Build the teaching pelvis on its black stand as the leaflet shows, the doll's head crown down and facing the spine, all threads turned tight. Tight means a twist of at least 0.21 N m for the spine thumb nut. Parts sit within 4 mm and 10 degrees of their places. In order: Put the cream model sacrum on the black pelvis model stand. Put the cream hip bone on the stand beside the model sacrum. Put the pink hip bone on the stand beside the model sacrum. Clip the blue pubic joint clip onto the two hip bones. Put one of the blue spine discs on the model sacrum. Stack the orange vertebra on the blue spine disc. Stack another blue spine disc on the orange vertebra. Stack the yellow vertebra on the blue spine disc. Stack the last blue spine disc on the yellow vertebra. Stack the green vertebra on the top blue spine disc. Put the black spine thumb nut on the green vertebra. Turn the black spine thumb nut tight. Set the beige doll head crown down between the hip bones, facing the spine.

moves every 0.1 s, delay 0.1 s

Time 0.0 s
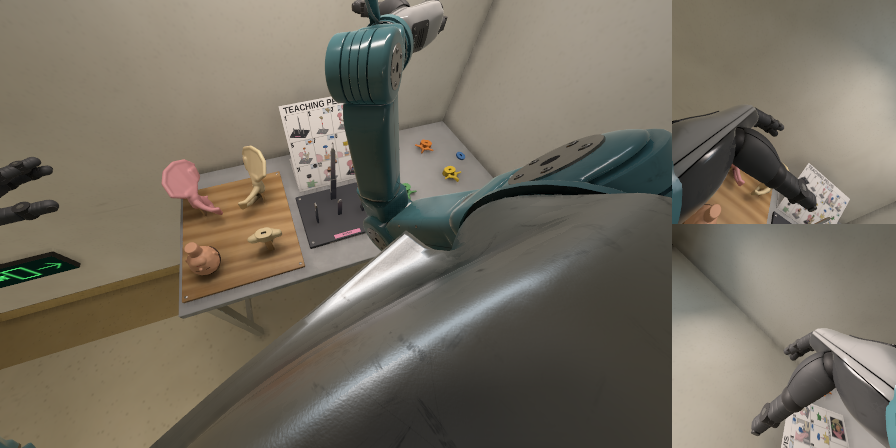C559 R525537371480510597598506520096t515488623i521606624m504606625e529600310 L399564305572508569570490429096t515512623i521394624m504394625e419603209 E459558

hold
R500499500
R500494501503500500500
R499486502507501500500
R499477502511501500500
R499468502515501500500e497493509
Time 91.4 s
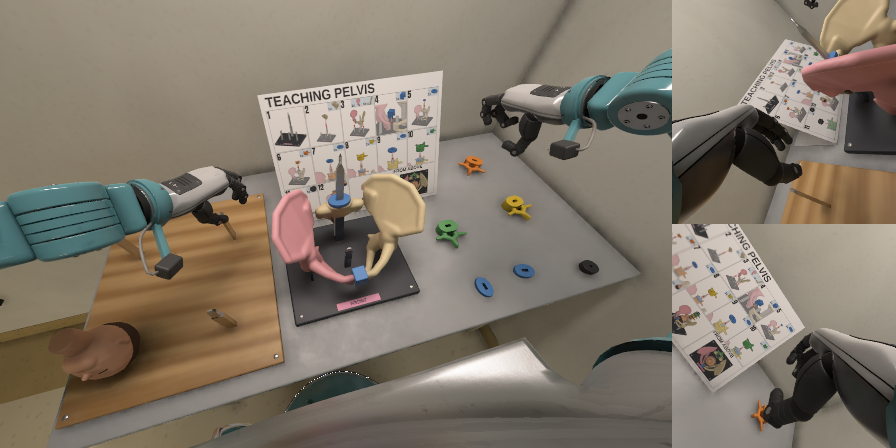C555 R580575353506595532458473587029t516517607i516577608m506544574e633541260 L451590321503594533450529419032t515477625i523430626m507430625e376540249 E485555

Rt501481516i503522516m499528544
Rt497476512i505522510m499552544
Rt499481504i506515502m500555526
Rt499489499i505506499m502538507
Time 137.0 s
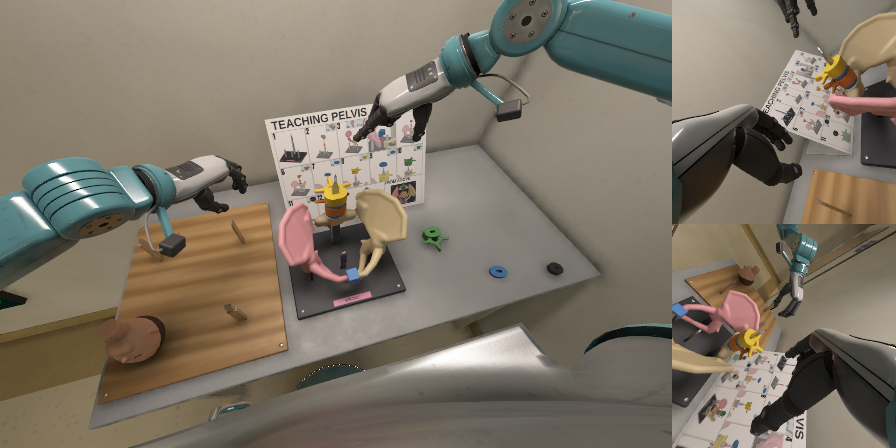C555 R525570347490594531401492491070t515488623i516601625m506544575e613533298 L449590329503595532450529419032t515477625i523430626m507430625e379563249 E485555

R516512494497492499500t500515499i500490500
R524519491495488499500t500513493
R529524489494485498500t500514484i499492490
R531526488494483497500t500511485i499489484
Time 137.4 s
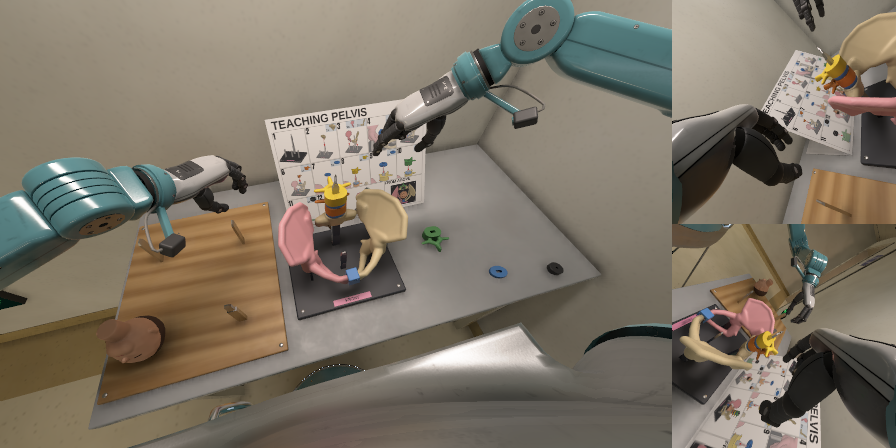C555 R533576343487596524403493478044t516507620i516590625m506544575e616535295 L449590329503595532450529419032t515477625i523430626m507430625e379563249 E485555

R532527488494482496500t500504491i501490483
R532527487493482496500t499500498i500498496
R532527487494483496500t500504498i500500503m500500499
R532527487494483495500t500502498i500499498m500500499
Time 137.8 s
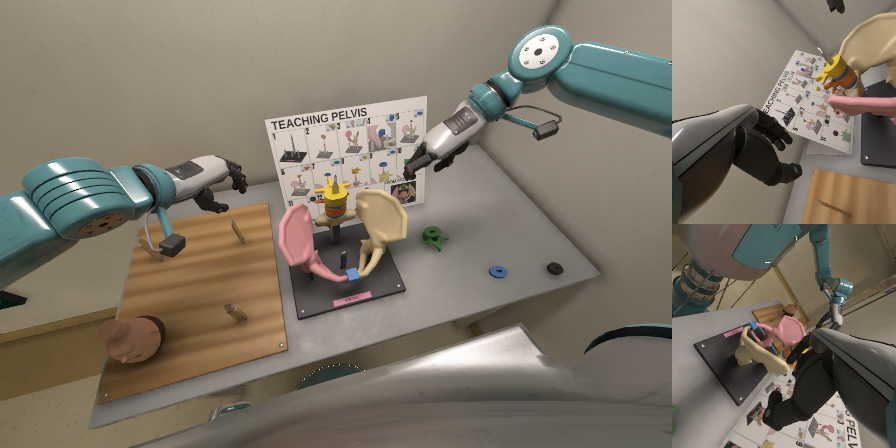C555 R546588337487598512412494454032t516515608i515579611m506544575e618539293 L449590329503595532450529419032t515477625i523430626m507430625e379563249 E485555

R532527487495482494500t500502500i500497496
R531527487495482494500t500499500i500502498m500500501
R531527487495482494500t501500500i500502500m500500501e498502502
R531527487496483494500t501503499i500499500m500500499
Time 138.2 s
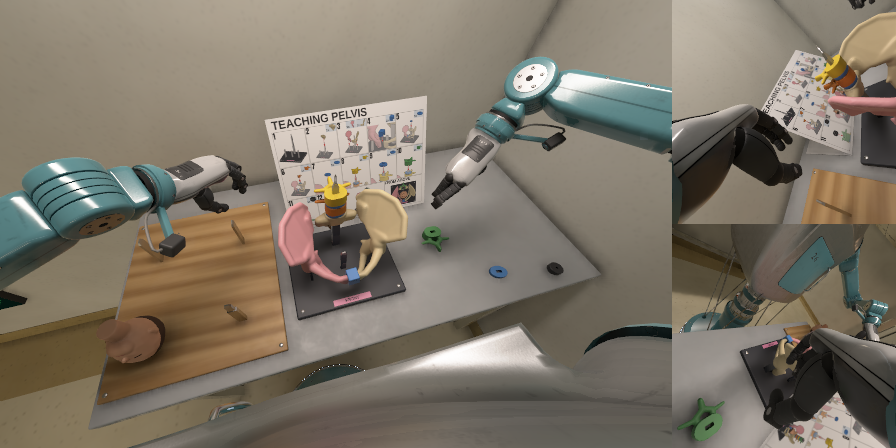C555 R559598332491600503424495435029t516517607i516578609m506544574e618542292 L449590329503595532450529419032t515477625i523430626m507430625e379563249 E485555

R531526488496483493500t500500499i500500499m500500499
R531527487496482493500i500499498m500500501
R531527487497482493500i500499498m500500501
R531527486498483493500t500499500
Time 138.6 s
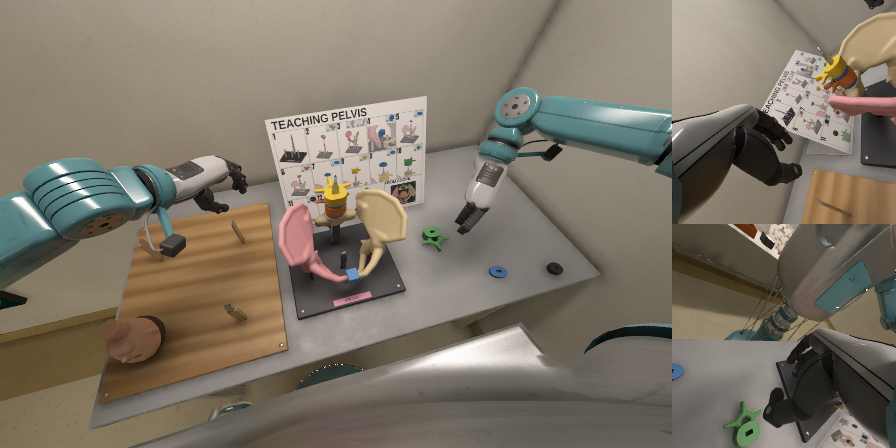C555 R574611325501600495446496416028t516517606i516578608m506543574e617544293 L449591329503595532450529419032t515477625i523430626m507430625e379563249 E485555

R531527486498483493500i500499500
R530527486498483493500
R530527486498482492500
R530527487500482492500
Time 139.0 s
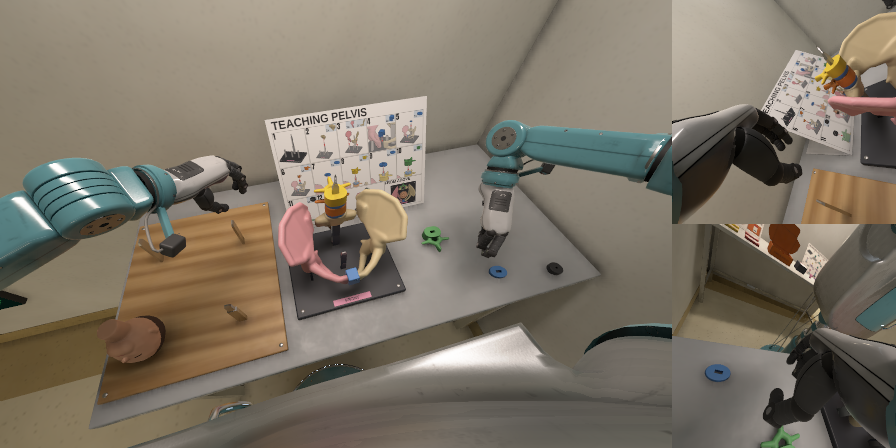C555 R588623319512599494469498405028t516517607i516577607m506544575e618547292 L449590329503595532450529419032t515477625i523430626m507430625e379563249 E485555

R529528487500483493500
R528527487500484493500
R524525489500485494500e500503499
R516521493501489495500
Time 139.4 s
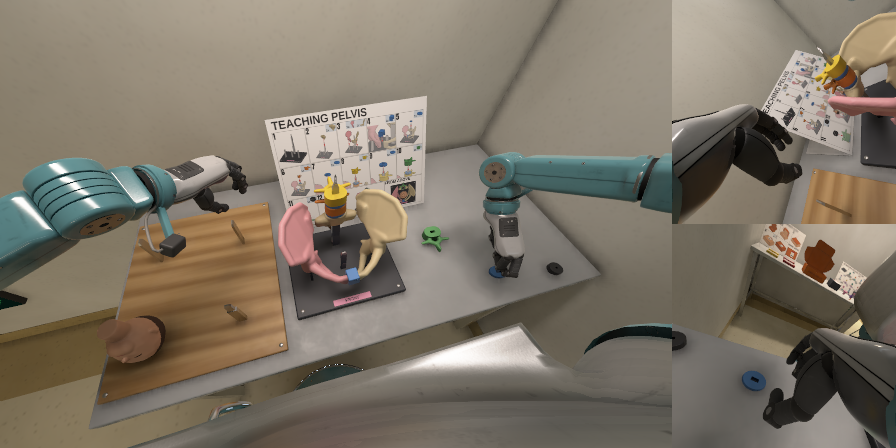C555 R600634313524597498493499400028t516517607i516577608m506544575e618550291 L449590329503595532450529419032t515477625i523430626m507430625e379563249 E485555

R508515498501493497500
hold
R501502500
hold
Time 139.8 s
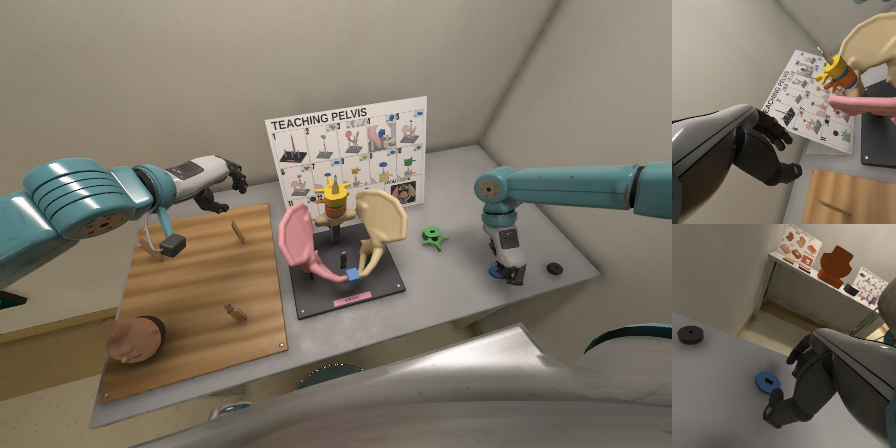C555 R604640312527596501502500400028t516517607i516577608m506544575e617551292 L449590329503595532450529419032t515477625i523430626m507430625e379563249 E485555

hold
R501506499500499500500
R503512499
R505518500500499499500
R505520501
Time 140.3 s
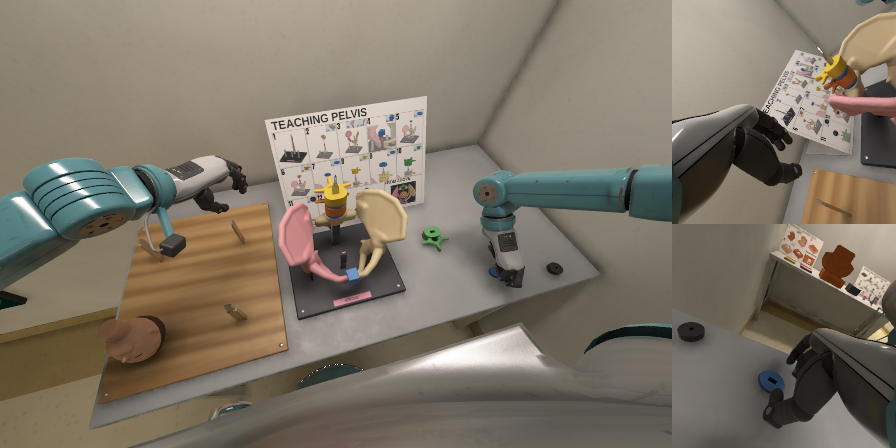C555 R605643312527596501503500400028t516517607i516577608m506544575e616552292 L449590329503595532450529419032t515477625i523430626m507430625e379563249 E485555

R505517500
R503512500
R502506500
hold
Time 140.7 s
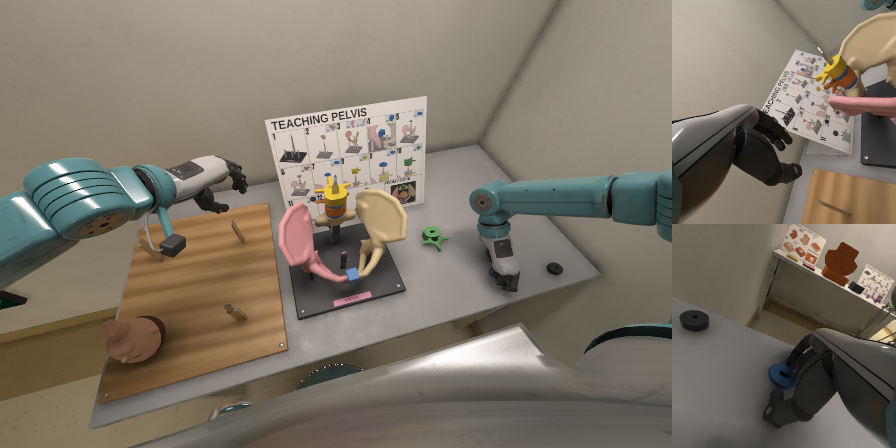C555 R607649312528596501503500400028t516517606i516577608m506544575e614556294 L449590329503595532450529419032t515477625i523430626m507430625e379563249 E485555

hold
Rt500503500i500497500
Rt501505500i501495500
hold
Ri500495500
R500501500t500502500i500495500
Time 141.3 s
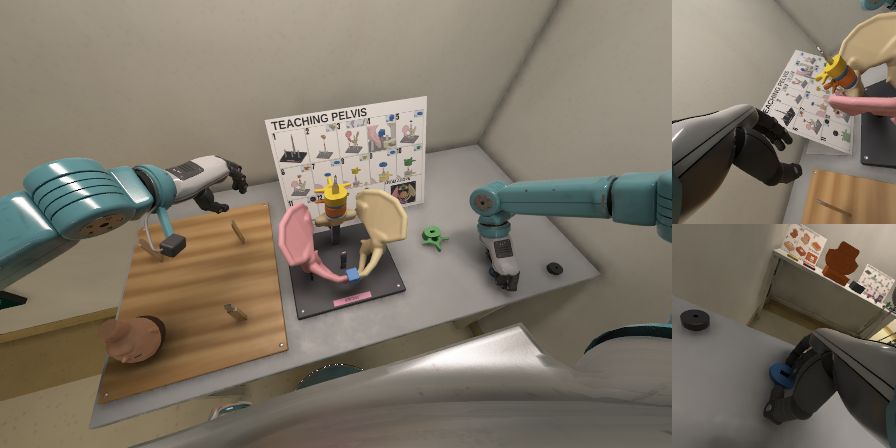C555 R607650312528596501503500400022t517521606i517573607m506544575e614556294 L449591329503595532450529419032t515477625i523430626m507430625e379563249 E485555

Ri501495500
Rt499497500i501495500
Rt499500500i500499500
Rt500503500i500498499m500500497
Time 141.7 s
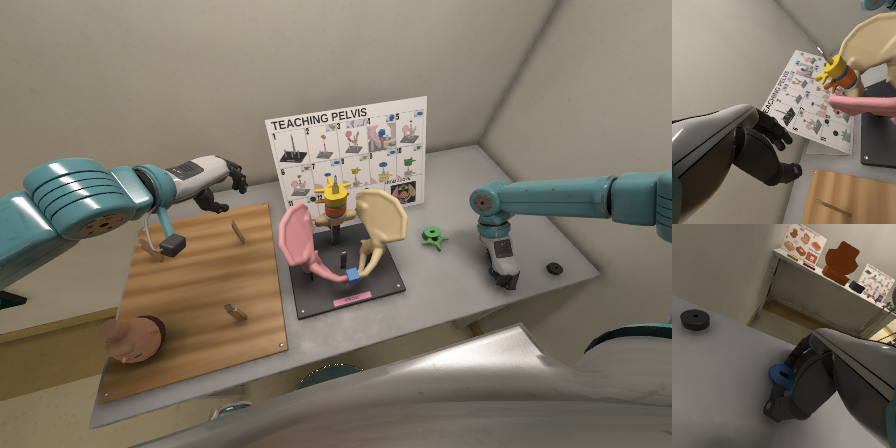C555 R607650312528596501503500400019t517522606i517568608m506544575e614556294 L449590329503595532450529419032t515477625i523430626m507430625e379563249 E485555

Ri500499499
R500499499t500505499i500497499m500500497
R500492499m500500497
R500483500m500500497
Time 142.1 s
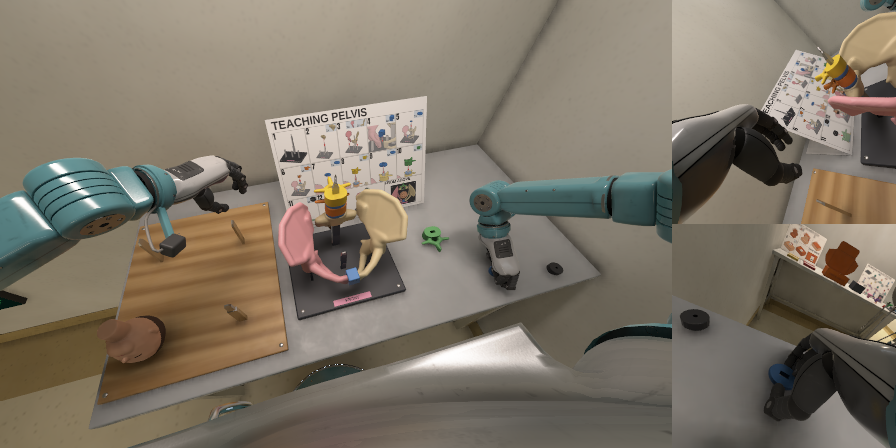C555 R607649312528596501503500400018t517523606i517568608m506544572e614556294 L449591329503595532450529419032t515477625i523430626m507430625e379563249 E485555

R500479501t500501500m500500497
R500482500m500500497
R500489500m500500499
hold
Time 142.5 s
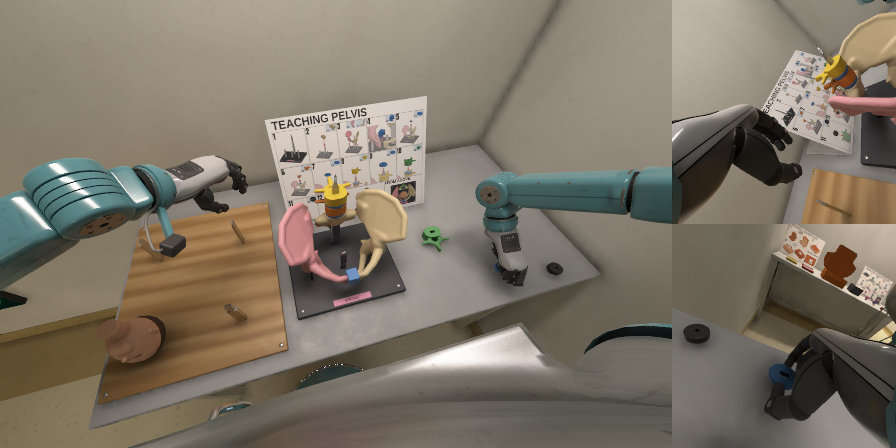C555 R607642312528596501504500400017t517524607i517568608m506544568e617552291 L449590329503595532450529419032t515477625i523430626m507430625e379563249 E485555

hold
hold
R498495498500504500500
R496488497500508500500
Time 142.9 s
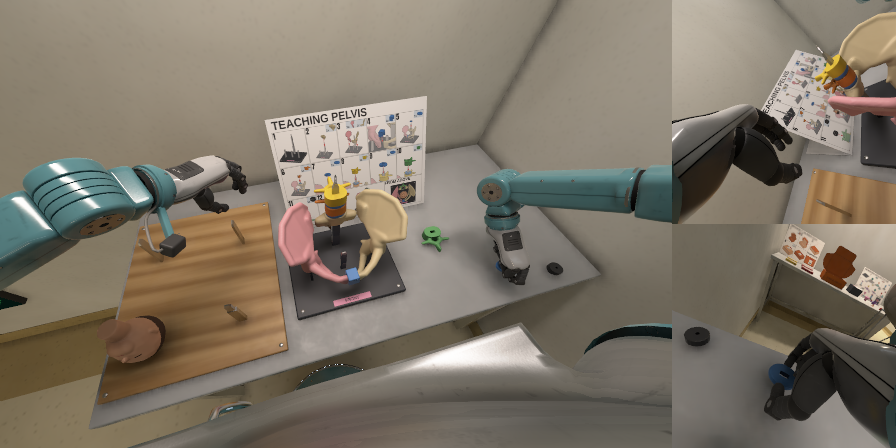C555 R607641312528596501503500400017t517524607i517568608m506544568e617552291 L449590329503595532450529419032t515477625i523430626m507430625e379563249 E485555

R494480496500513501500
R491476495500516501500
R487476497500518500500
R484478499500519500500
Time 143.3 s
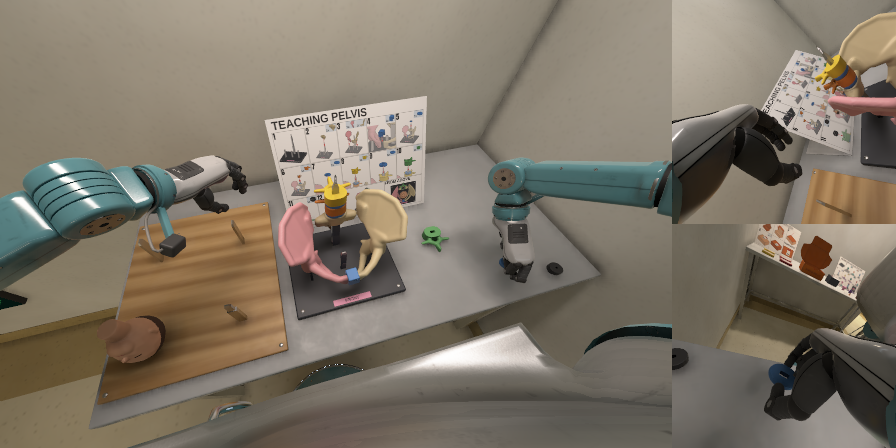C555 R604633310527596497486500401017t517524607i517568608m506544568e620549288 L449590329503595532450529419032t515477625i523430626m507430625e379563249 E485555

R481479502500519500500
R480481504500519500500
R479483505500519500500
R478483505501519500500
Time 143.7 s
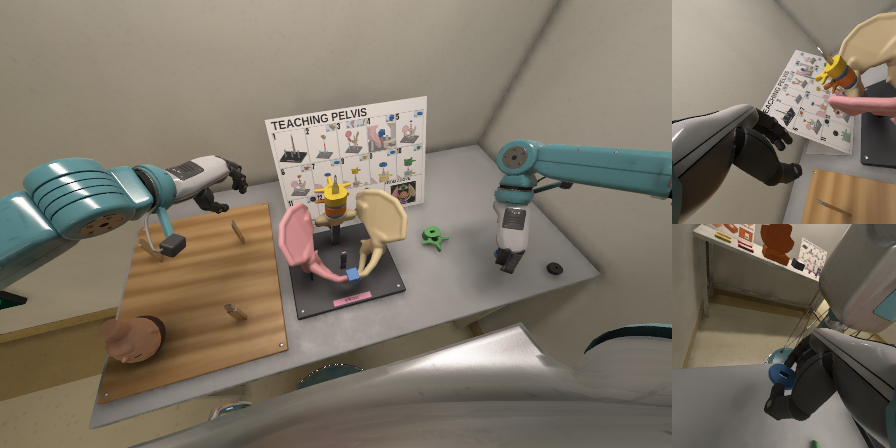C555 R595623311525596489456501410017t517524607i517568608m506544568e622547287 L449590329503595532450529419032t515477625i523430626m507430625e379563249 E485555

R477483505501519500500e501493500
R476483506500519500500
R476484507500519501500
R476484507500519501500
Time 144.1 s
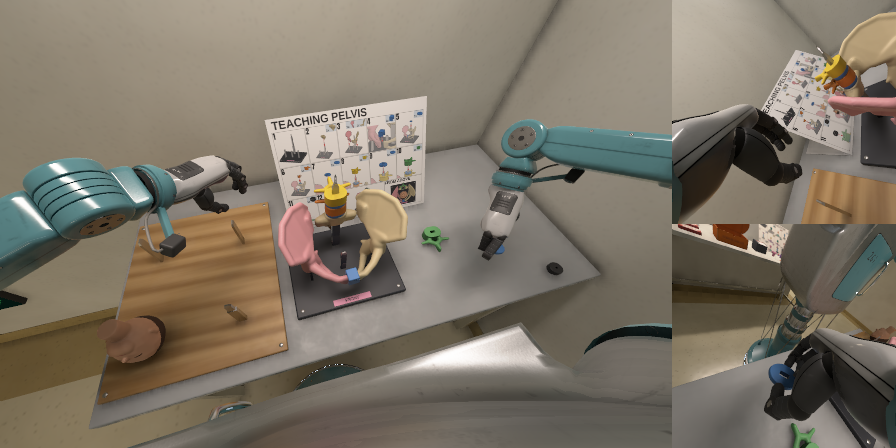C555 R585616313522596483433502426017t517524607i517568608m506544568e622544287 L449590329503595532450529419032t515477625i523430626m507430625e379563249 E485555

R477484506500519500500
R476484506501519500500
R476485507501519500500
R476485507500519500500
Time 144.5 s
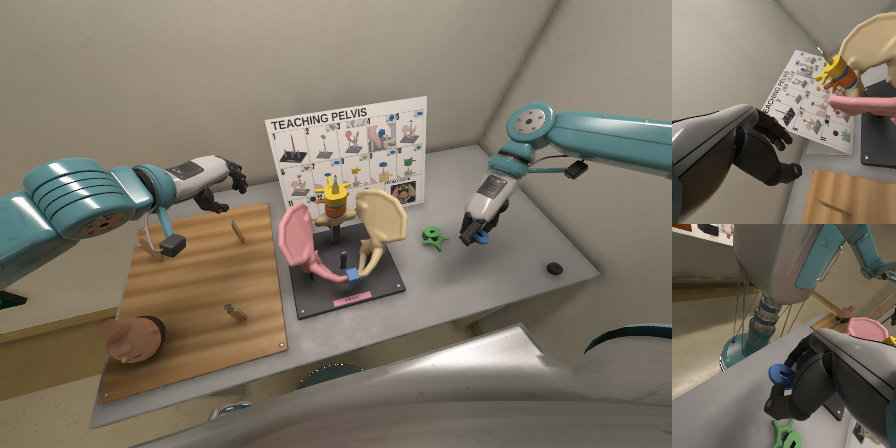C555 R574609316516596479415503448017t517524607i517568608m506544568e622543286 L449590329503595532450529419032t515477625i523430626m507430625e379563249 E485555

R475485507500519500500
R475484507501519501500
R475484507501520501500
R475485507500520500500
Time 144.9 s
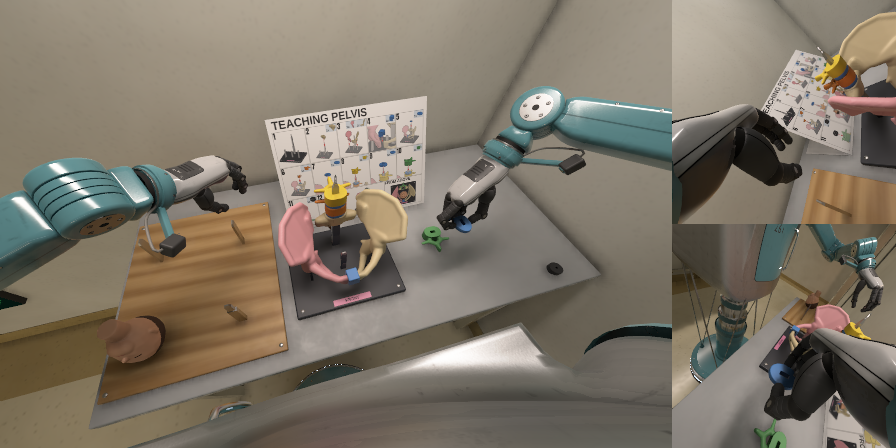C555 R563603319510596475403503474017t517524607i517568608m506544568e623542286 L449590329503595532450529419032t515477625i523430626m507430625e379563249 E485555

R475485507500519500500
R475485507500519500500
R475485507500519500500
R475486507500519500500
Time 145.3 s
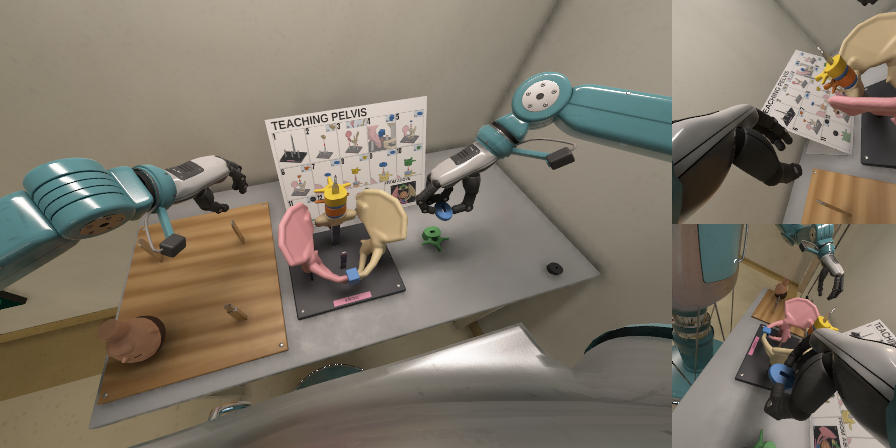C555 R552596322503596473400504503017t517524607i517568608m506544568e623541286 L449590329503595532450529419032t515477625i523430626m507430625e379563249 E485555

R475486507501519500500e498494503
R475485507501519500500e498491504
R475485507500519500500e496494506
R475486507500519500500e494496508
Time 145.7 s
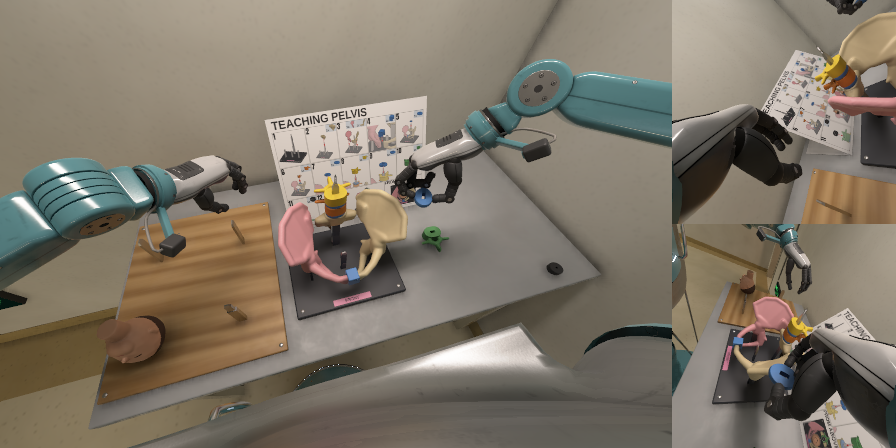C555 R543591325497597474404504527017t517524607i517568608m506544568e622538287 L449590329503595532450529419032t515477625i523430626m507430625e379563249 E485555

R475486506500519500500t499502499
R475486506500519500500
R474486506500519500500m500500499
R474487506500520500500t500503499i501495499m500501498
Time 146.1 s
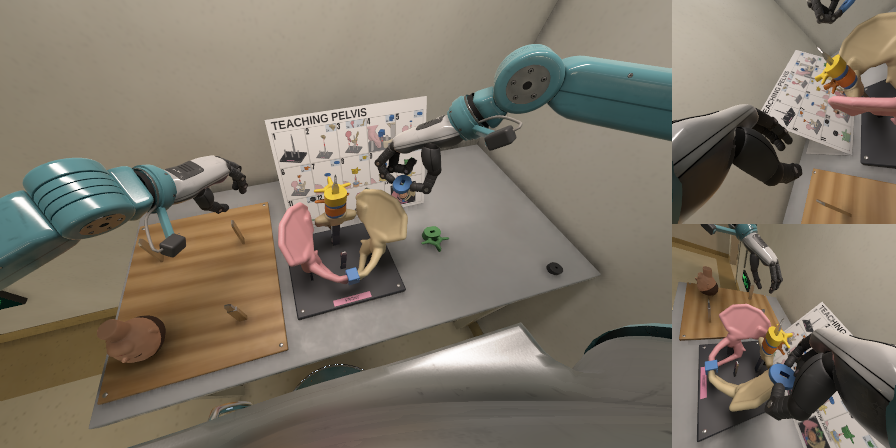C555 R530584328490597476417505556017t517524607i517568608m506544568e619536291 L449590329503595532450529419032t515477625i523430626m507430625e379563249 E485555

R475487506500520500500
R475487506500519500500m500500498
R474488505500519500500
R474489505500519500500
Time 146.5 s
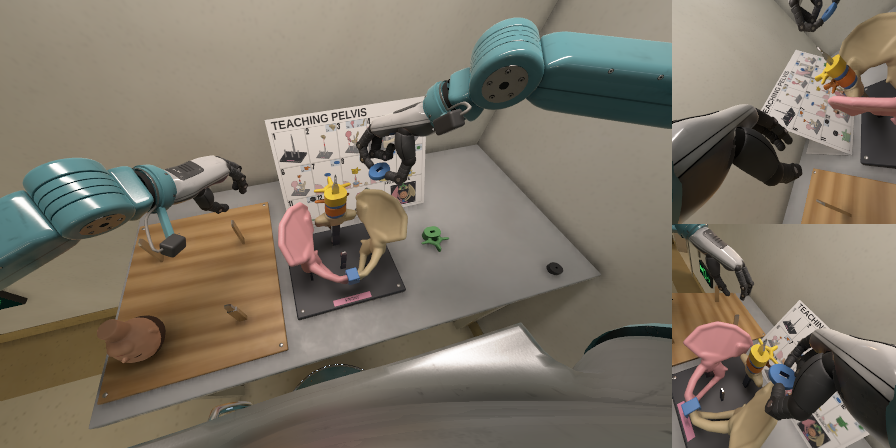C555 R519578331484597480436506577017t517524607i517568608m506544565e613533298 L449590329503595532450529419032t515477625i523430626m507430625e379563249 E485555

R474490505500519500500e476486519
R474492504500519500500e471488520
R475498502499519500500e471492519
R476504500499518500500
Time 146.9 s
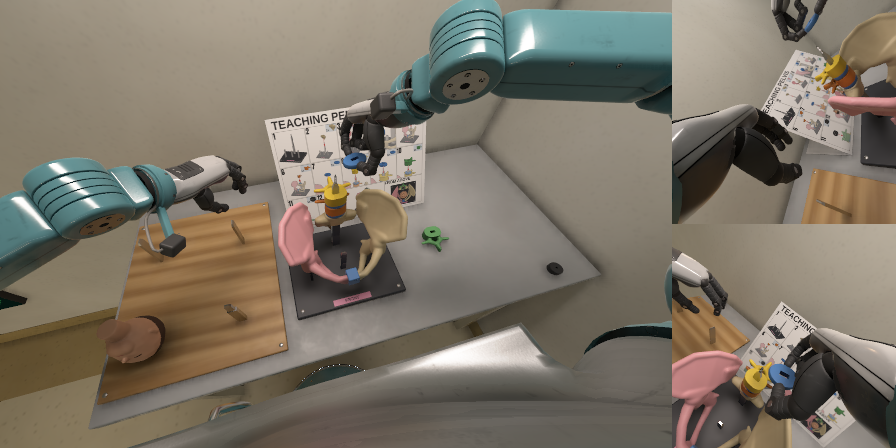C555 R508574333480597485460506591017t517524607i517568608m506544565e602528307 L449590329503595532450529419032t515477625i523430626m507430625e379563249 E485555

R482506498500514500500
R487506498501509500500
hold
R498501500500501500500t500501499i500497499
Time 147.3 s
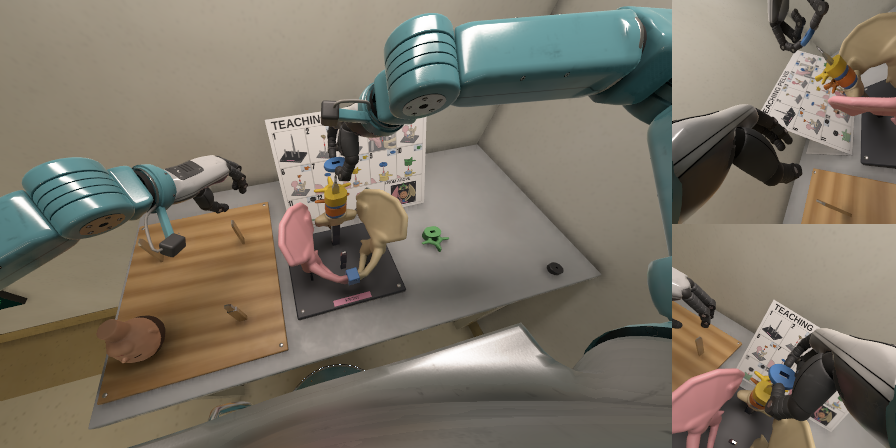C555 R501577333477597489477506597017t517524607i517568608m506544565e592527313 L449590329503595532450529419032t515477625i523430626m507430625e379563249 E485555

Rm500500501
Rm500500502
R500501500
R501506499502502502500m500500502
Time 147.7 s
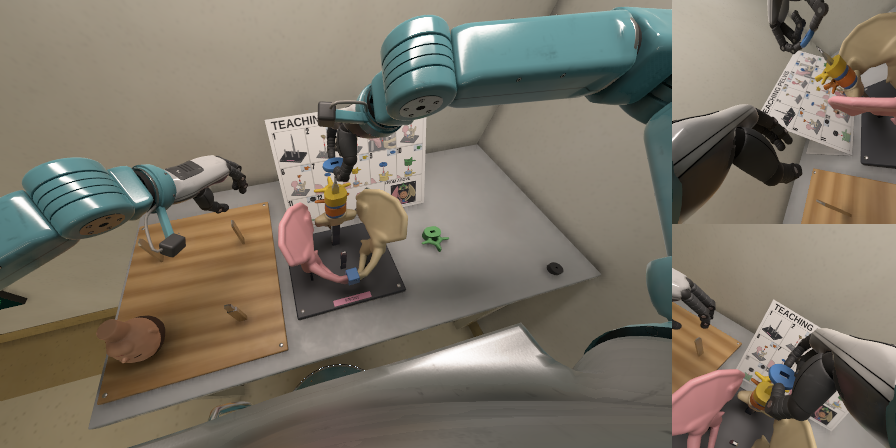C555 R500577333477597488477506597017t517524607i517568608m506544566e591527313 L449590329503595532450529419032t515477625i523430626m507430625e379563249 E485555

R501512498503504503500
R501515498503503502500
R501516499
R500517500
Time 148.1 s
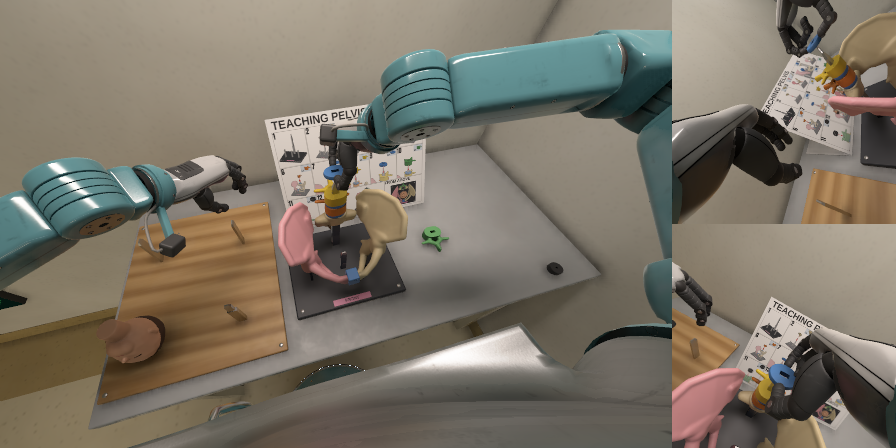C555 R500581333474596493480502598017t517524607i517568608m506544568e591530313 L449590329503595532450529419032t515477625i523430626m507430625e379563249 E485555

R500518500
R500520500e499508501
R500520500e499508501
R500516499e499508501
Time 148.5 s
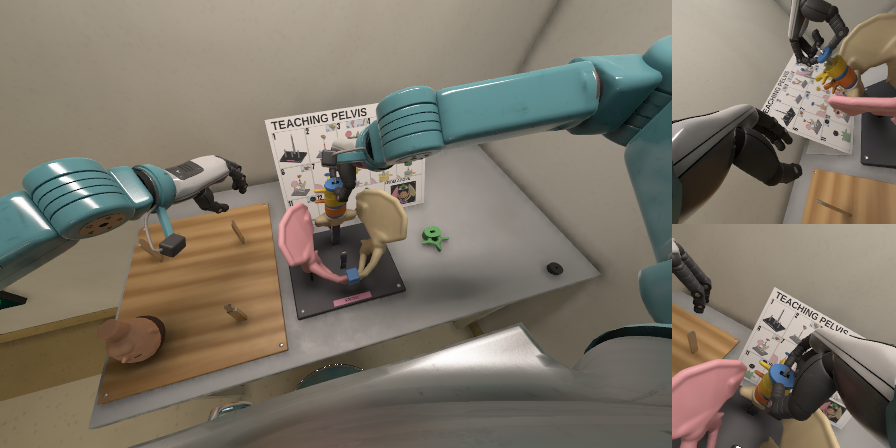C555 R501590333474596493481502598017t517524606i517568608m506544568e591534314 L449590329503595532450529419032t515477625i523430626m507430625e379563249 E485555

R500512499e500506501
R500507499
hold
Rt501501499
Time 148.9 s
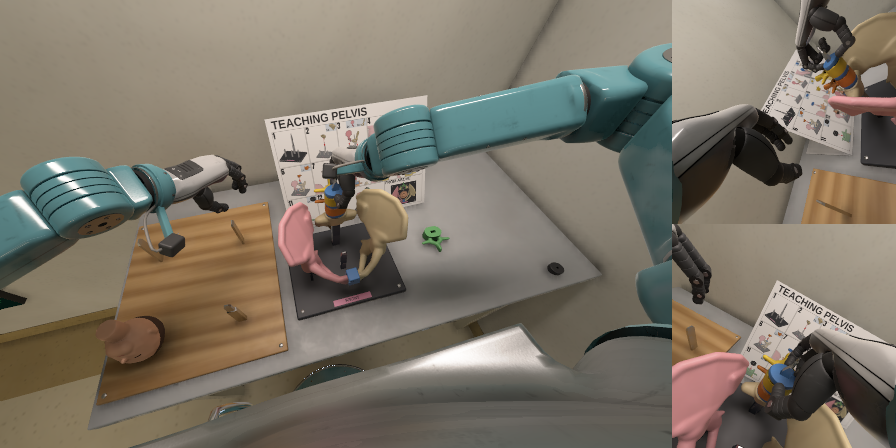C555 R501594333474596493481502598017t517524606i517568608m506544568e591536314 L449590328503595532450529419032t515477625i523430626m507430625e379563249 E485555

Rt501502499i501496498m500500499
Ri501497499
Rt500501500i500499500
Rt499499500i499500500m500500501
